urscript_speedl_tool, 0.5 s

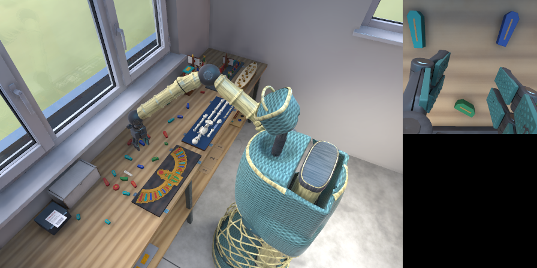R -364 1269 1087, -1 100 -1, 71 1 70, 60. Base. Camera 1348, 1 73 68, 100 -1 0

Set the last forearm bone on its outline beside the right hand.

speedl(in_tool([0.001, 0.001, 0.001, 0.00, 0.00, 0.00]), a=5)
rq_move(118)
set_base([0.000, 0.000, 0.417])
